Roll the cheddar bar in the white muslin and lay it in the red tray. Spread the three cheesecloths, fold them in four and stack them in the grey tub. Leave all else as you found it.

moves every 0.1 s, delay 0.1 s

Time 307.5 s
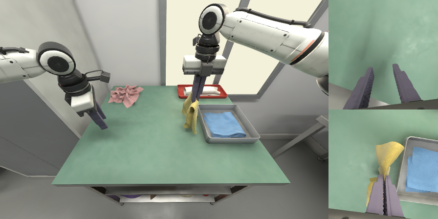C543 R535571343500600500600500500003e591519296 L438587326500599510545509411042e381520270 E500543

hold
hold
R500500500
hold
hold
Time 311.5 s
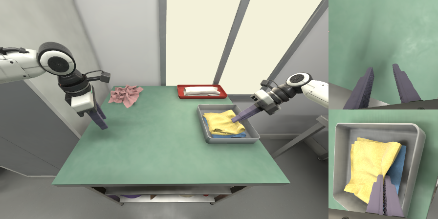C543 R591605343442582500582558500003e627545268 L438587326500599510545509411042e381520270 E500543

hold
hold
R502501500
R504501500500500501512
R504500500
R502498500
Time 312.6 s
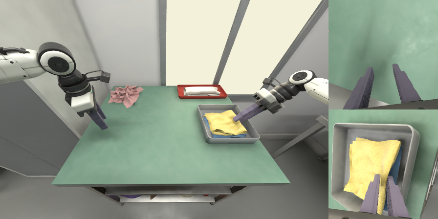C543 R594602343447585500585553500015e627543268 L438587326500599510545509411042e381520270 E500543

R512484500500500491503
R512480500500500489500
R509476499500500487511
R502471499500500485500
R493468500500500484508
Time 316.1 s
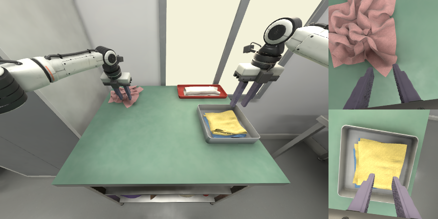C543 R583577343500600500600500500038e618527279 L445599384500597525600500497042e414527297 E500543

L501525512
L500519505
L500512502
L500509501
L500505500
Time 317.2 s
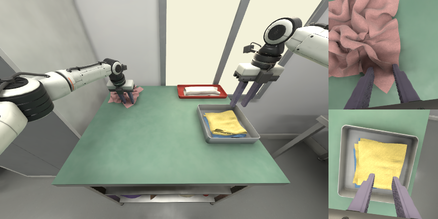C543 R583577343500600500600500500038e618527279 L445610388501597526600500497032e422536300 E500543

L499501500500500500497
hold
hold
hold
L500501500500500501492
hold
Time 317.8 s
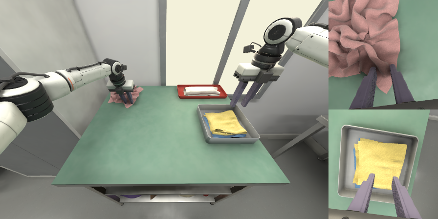C543 R583577343500600500600500500038e618527279 L445610388501597526600500497029e422536300 E500543

L500501500500500500503
hold
hold
L500501500500500500495
L500501500500500500490
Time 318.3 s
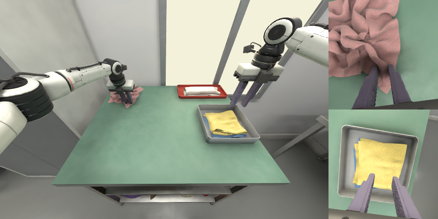C543 R583577343500600500600500500038e618527279 L445610388500596526600500497024e422536300 E500543

L500501500500500500490
hold
L500501500500500500497
hold
hold
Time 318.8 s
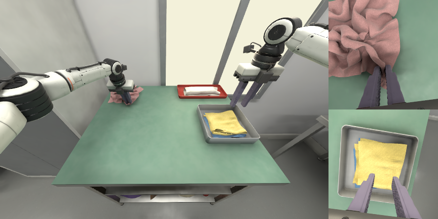C543 R583577343500600500600500500038e618527279 L445610388501596526600500497011e421536300 E500543

L500501500499500500494
L500501500499500500494
L500501500500500500500
hold
hold
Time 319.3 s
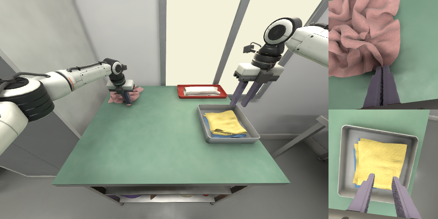C543 R583577343500600500600500500038e618527279 L445610388501597526600500497002e422536300 E500543

hold
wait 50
L502497498500498500500
L503493494500495500500
L505487490500492500500e493486499
L507484487499490500500
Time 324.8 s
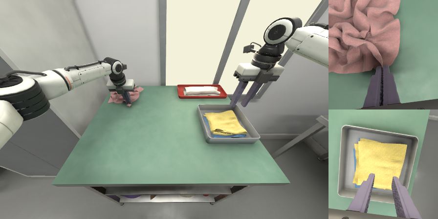C543 R583577343500600500600500500038e618527279 L446608385499597526600500504002e420533299 E500543

L511488483499490500500
L512494479498490500500
L514496477498491499500
L516497475498491499500
L516498474497491499500
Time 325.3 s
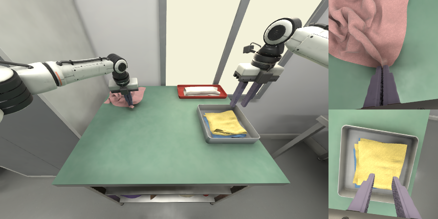C543 R583577343500600500600500500038e618527279 L452604375495597523598500521002e416528297 E500543

L517499473497491499500e498491498
L517500472498491499500e499490499
L518499472498492499500
L518500472497492499500
L517500473497492499500
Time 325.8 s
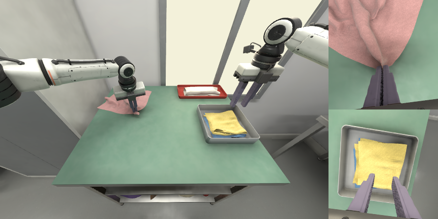C543 R583577343500600500600500500038e618527279 L463603359493598518593500538002e414523296 E500543

L517500473498493499500
L517500474498495499500
L517500474
L518501474498499499500e503495500
L517501474498498499500e505495501
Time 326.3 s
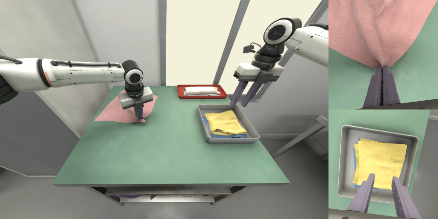C543 R583577343500600500600500500038e618527279 L471603346493599515589500545002e414522296 E500543

L517500474498498499500e505496501
L518500474498498499500
L518501474
L517501474498499499500
L517500475498498499500
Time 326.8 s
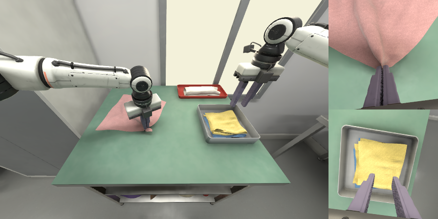C543 R583577343500600500600500500038e618527279 L482603330494599512588500548002e417520297 E500543

L517501474498498499500
L517501474
L517501474498499499500e512497503
L517501475498498499500e513497503
L515502477e510497502
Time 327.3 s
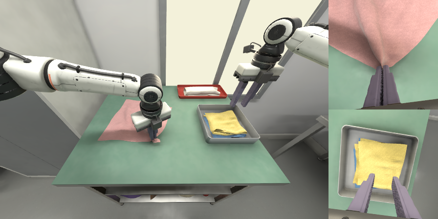C543 R583577343500600500600500500038e618527279 L490604318495599509586500551002e422519298 E500543

L514502480499499499500
L510501485498499499500
L507500489
L504500495
hold
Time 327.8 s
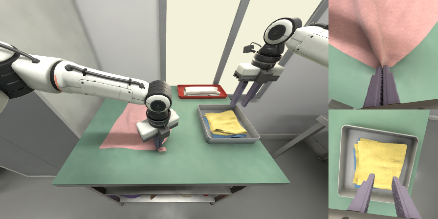C543 R583577343500600500600500500038e618527279 L496605309496600507585500552002e427519299 E500543

hold
hold
hold
L501505497499500499500
L503509494497500499500
L504511493497499498500
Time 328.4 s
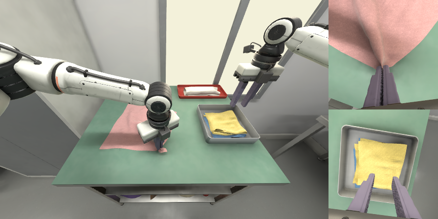C543 R583577343500600500600500500038e618527279 L497606308497600505585500552002e427520299 E500543

L504510494497500498500
L504510494497500498500
L504510494498500499511
L502506496499500499500
hold
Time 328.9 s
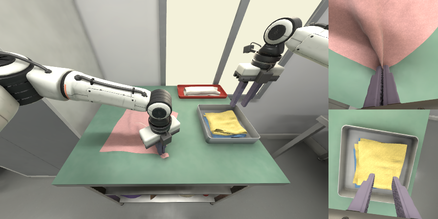C543 R583577343500600500600500500038e618527279 L499611305499600501585500552004e427524300 E500543

hold
L500501500500500500513
hold
L500501499500500500512
L501501498
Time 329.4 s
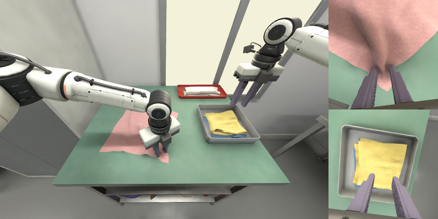C543 R583577343500600500600500500038e618527279 L499611305500600500585500553038e427524300 E500543

L501501498500500500506
hold
L501501499
L501497499
L500492499
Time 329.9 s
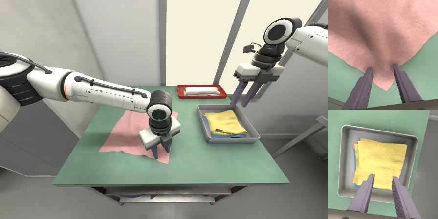C543 R583577343500600500600500500038e618527279 L499611304500600500585500553044e427524300 E500543

L500482500
L500475500
L500482500
hold
hold
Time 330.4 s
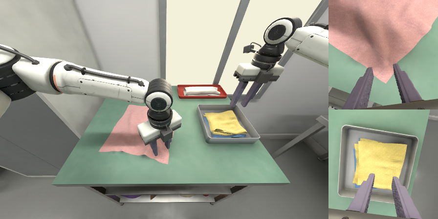C543 R583577343500600500600500500038e618527279 L499603304500600501585500552044e426520299 E500543

hold
R497500499500499500500 L498499502500502500500
R494500499500497500500 L496497503500505500500
R490501499500494500500 L494495505500509500500
R486501498500492500500 L491494507500512501500e493497498
R483501498500491500500 L489493509500513501500e491496497
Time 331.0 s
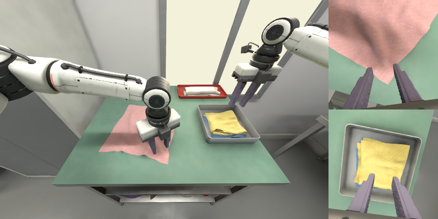C543 R581577343500600500600500505038e618527280 L498602305500600500589500546044e424520299 E500543

R482501498500490500500 L488493510500515500500e489497496
R482502497500490500500 L488493510500516500500e488498496
R482502497500490500500 L487492510500516500500
R482502497500490500500 L487492510500516500500
R482502498499489500500 L486493510500516500500
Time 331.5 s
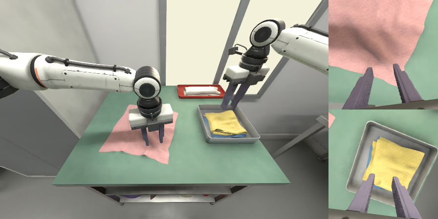C543 R571578341500600500597500523038e615527282 L491598310500600501598500519044e418519297 E500543

R483502498499489500500 L487494509500516500500
R483502498500490500500 L487494509500516501500
R483502497500490500500 L487494510500516501500
R483502497500490500500 L487494510500516500500
R483502498500490501500 L486495510500516500500
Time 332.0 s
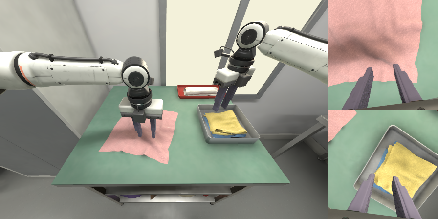C543 R561579340501600500590499544038e610527286 L483594316500600501599500485044e411519294 E500543

R483502499500489501500 L486496510500516500500
R484502498500489500500e493498505 L487497510500516501500
R484502498500490500500e492496505 L486497509500516501497
R484502498500490500500 L486497509500516500500e491499495
R484502499500490500500 L486497510500516500500
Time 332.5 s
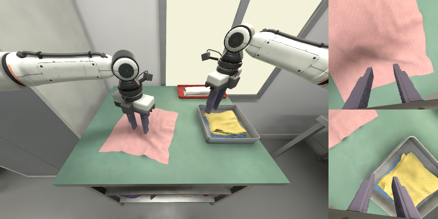C543 R552580339500600500579500561038e606526289 L476591321500600500590501456043e406520292 E500543

R484502498500490500500 L487498510500516500500
R484503498500490500500 L486499510500516500500
R484503499500489500500 L486498509500516500500
R485503499500489500500 L486498509500516501500
R485503499500490501500 L486498510500516501500
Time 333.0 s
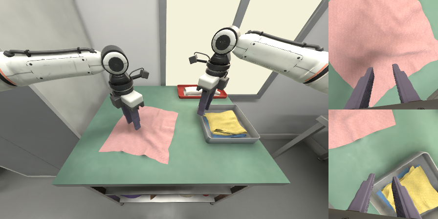C543 R544582338501600500567500574038e601527292 L469590326500600500575500433041e403521290 E500543

R485503499500490501500 L486499510500516500500
R485502498500490500500 L485499510500516500500
R485502498500490500500 L485498509500516500500
R485503499500489500500 L485498509500516500500e495497496
R486504499500489500500 L485499509501516500500e495497496
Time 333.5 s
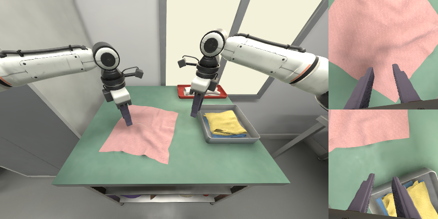C543 R536583337500600500551500586038e596528295 L461590331500600500551500414041e400523288 E500543

R486504499500490500500 L485499510501516500500e495501497
R486503499500490500500 L485499510500516500500
R486503499500490500500 L485499509500516500500
R486503499500490500500 L485499509500516500500
R486503499500489500500 L486499509500516501500
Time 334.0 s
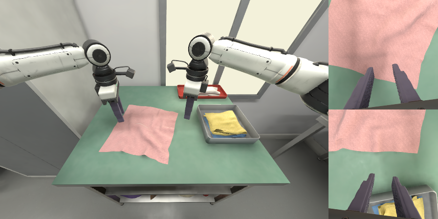C543 R527586337501600500532500595038e589529298 L452589337500600500520500402041e396523286 E500543

R487503499500490500503 L486499509500516501500
R488503499500491501500 L486500508500515500500
R490503500500492501500 L488500508500513500500
R492503500500494500500 L491500506501509500500
R495502500500496500500 L494500504501506500500
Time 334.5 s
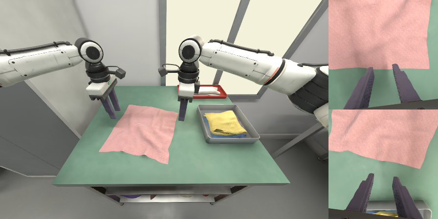C543 R521587336500600500516500599041e586530299 L445589341500600500494500400041e395524285 E500543

L497500501500503500500
R499500500
L500500500
hold
R499500499 L500501501
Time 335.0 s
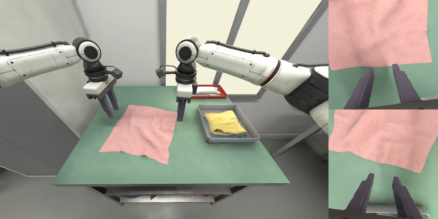C543 R520587336500600500512500599041e584530300 L443589342500600500488500401041e395525285 E500543

R492504498 L503505501500501500500
R484509496500501500500 L505510502500502500500
R477515493500503500500 L507517503500503500500
R473519492500504500500 L508522504500504500500
R476524493500504500500e482508504 L507524504500505500500e506507505
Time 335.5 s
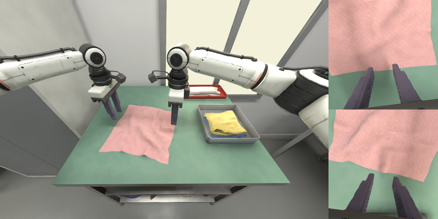C543 R512592334500600500515500599041e580532301 L446594343500600500485500401041e396527286 E500543

R481526495501504500500 L505525502500505500500
R489527497501504500500 L503524501
R494527498500503500500 L502523501501502500500
R498524500 L500520501
R500519500 L500515500
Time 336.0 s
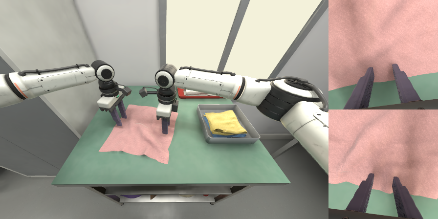C543 R505607332501600500521500598041e573539302 L448608344500600501478500402041e398532288 E500543

R500513500 L500511500
R500509499 L500508500
R500505500500500500497
L500502499499500500497
L500503500499500500496
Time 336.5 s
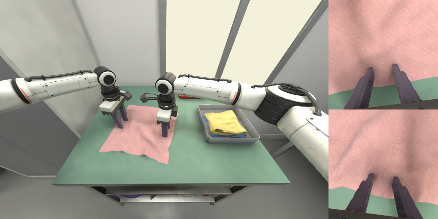C542 R504611332500600500521500598041e573541302 L448611344500600500479500402041e398534289 E500543

R500502500500500500496 L500502500500500500509
R500502500500500500508
hold
R501502500500500500503
hold
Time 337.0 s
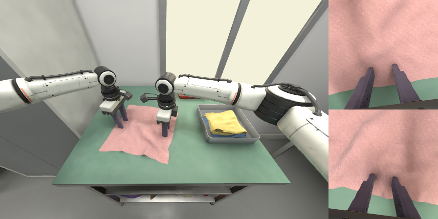C542 R504611332500600500521500598040e573541302 L448611345500600500479500402040e398534289 E500543

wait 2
R500502500500500500490 L499502500500500500490
R500502500500500500490 L499502500500500500490
R500502500500500500490 L500502499500500500490
hold
R501502501500500500504
L499502500500500500504
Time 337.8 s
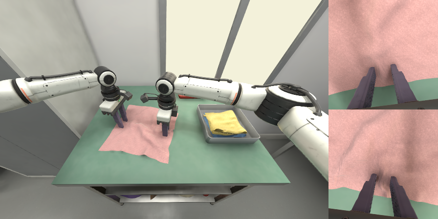C542 R504611332500600500521500598030e573541302 L448611344500600500478500402030e398534289 E500543

hold
hold
hold
R500502500
R500502500500500499490 L499502500500500500490
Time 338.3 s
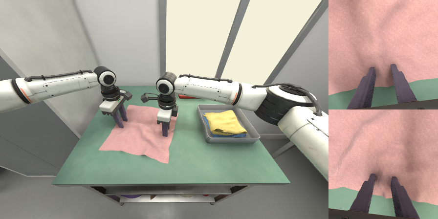C542 R504611332500600500522500598034e573541302 L448611344500600501478500402034e398534289 E500543

R500502500500500499490 L499502500500500500490
R500502500500500500490 L499502500500500500490
hold
R501502500500500500504 L500502500500500500504
hold
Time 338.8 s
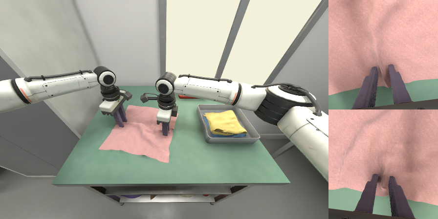C542 R504611332500600500522500598024e573541302 L448611344500600501478501402028e398534289 E500543

R501502501500500500497 L500502500500500500490
L500502500500500500490
R500502500 L500502500500500500490
hold
hold
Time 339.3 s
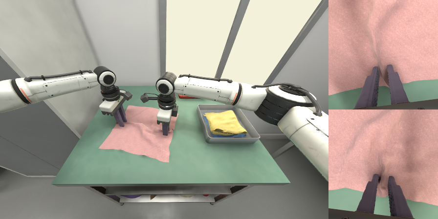C542 R504611332500600500522500598021e573541302 L448611344500600501478501402018e398534289 E500543

L500502500500500500504
R500502500500500500492 L500502500500500500497
hold
R500502501500500500503
hold
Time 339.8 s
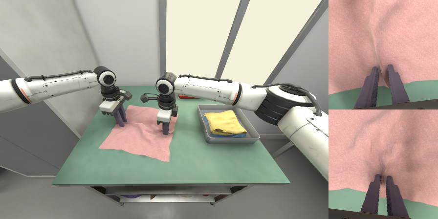C542 R504611332500600500522500598013e573541302 L448611344500600501478501402015e398534289 E500543

hold
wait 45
R501502500500500500492 L499502500500500500494
R501502500500500500492
R500502500500500500492 L500502500500500500494
R500502500500500499495
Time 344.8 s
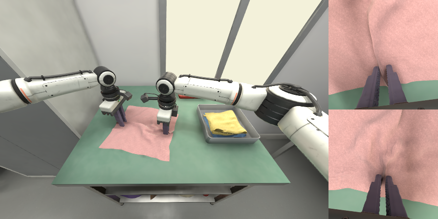C542 R504611332500600500522500598007e573541302 L448611344500600501478501402009e398534289 E500543

R500502500500500499503
hold
R500502500499500500495 L499502500499500500495
hold
R500502500500500500500
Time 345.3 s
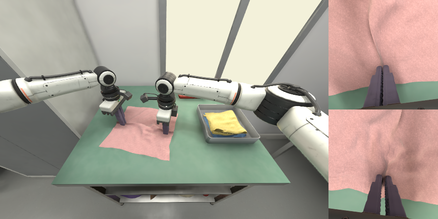C542 R504611332500600500522500598002e573541302 L448611344500600500478500402002e398534289 E500543

hold
hold
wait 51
R501494501 L500495500
R501486501500499500500 L500486500500499500500
R502476502501498500500e501486500 L501476500501499500500e499485498
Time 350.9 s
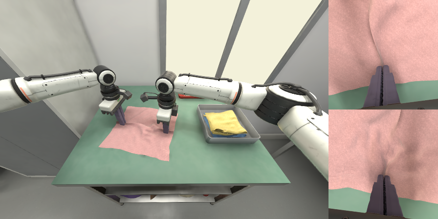C543 R505609332500600500522500598002e573541302 L448610344500600500479500402002e398534288 E500543

R503471503e503481501 L502471500502499500500
R504471505501498500500 L504471501502498500500
R506473506501498499500 L504473502501497500500
R506473508502498499500 L505472503501497500500
R507473508502497500500 L506473502501498500500
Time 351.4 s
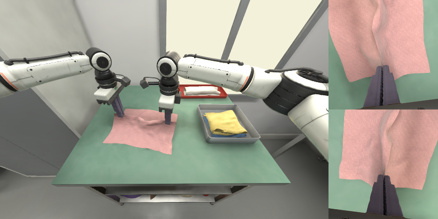C543 R507593335501600503518497598002e575531302 L449593345500600503483503402002e398526288 E500543

R509473510502497500500 L509473504502498499500
R512473512502497499500 L510474505503497499500
R514475514503496499500 L512475506503496500500e509485503
R516476515503496499500 L514476507503496500500
R517479517504496500500 L516479509503496500500
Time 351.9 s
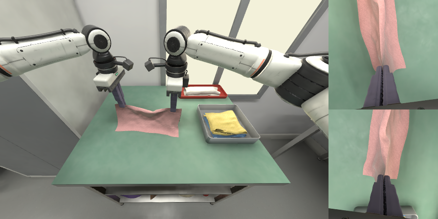C543 R513580341501600507512493599002e577526301 L455580347500600508488507401002e401521289 E500543

R517483517504496500500 L517483510504496500500
R518488519504496499500 L517488511504496499500
R518491520504496499500 L517492511504496499500
R519494522505496500500 L518494514505496500500
R519496523505496500500 L519495515505496500500
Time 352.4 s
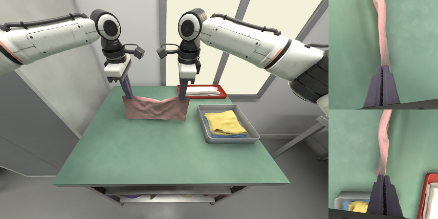C543 R524572352501599515503485599002e583522299 L465573354500599516496516401002e411516293 E500543

R517498519504497500500 L516497513504497500500
R512499514503498500500 L511499510503498500500
R506500508 L506500505
R502500502501500500500 L502500501501499499500
R500500500e501496499
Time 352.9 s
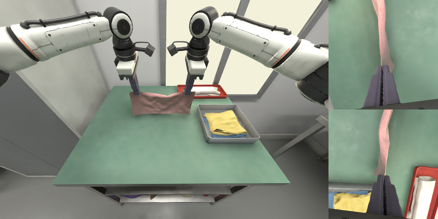C543 R529572359500598519500481598002e585522299 L470572358499598520500520402002e416516295 E500543

hold
hold
hold
hold
hold
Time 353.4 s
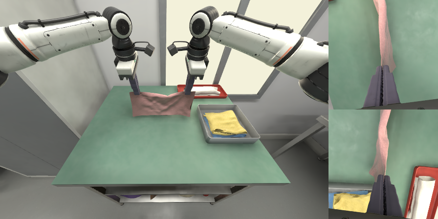C543 R529572359500598520500480598002e585521298 L470572358500598520500520402002e415516295 E500543

hold
hold
hold
hold
hold
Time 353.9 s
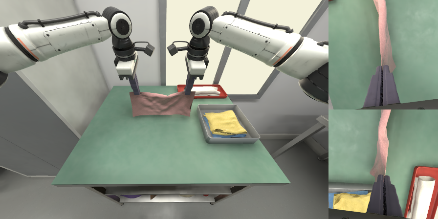C543 R529572359500598520500480598002e585521298 L470572358500598520500520402002e415516295 E500543

hold
hold
hold
hold
hold
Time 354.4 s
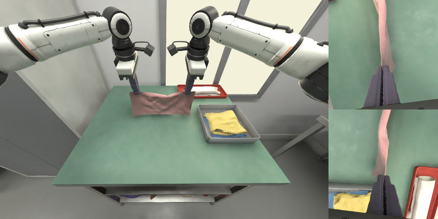C543 R529572359500598520500480598002e585521298 L470572358500598520500520402002e415516295 E500543

hold
hold
hold
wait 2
R501504496 L499505496e496498498
R501510491501499500500 L498510491501500500500
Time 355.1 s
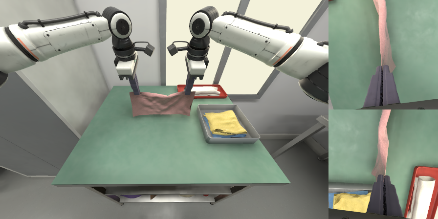C543 R529572358500598520500480598002e586522298 L470572358500598520500520402002e414516294 E500543

R501516485502499500500 L498515486502500501500
R500519481502500500500 L500519482503500500500
R500520480502500500500 L500520480503500500500
R500520480503500500500 L500520479503500500500
R500521479503500500500 L500521479503500500500
